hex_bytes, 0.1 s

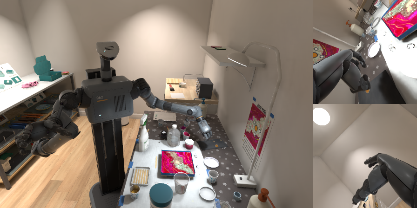R -326 330 462, 73 -7 -68, -67 -26 -69, 96, tips 17 -13 122, 29 106 123, 6 107 125, -18 107 121. L 386 786 1114, 33 94 2, -27 8 96, 11, tips 17 -27 107, 26 -66 109, 6 -44 75, -13 -40 67. Base. Camera 881, 1 42 91, 100 -2 0

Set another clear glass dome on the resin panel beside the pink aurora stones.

80080080080080080000080080080080080080080080080080080080075184886C7CD854743E19800800800800800800800800800800800800800800800
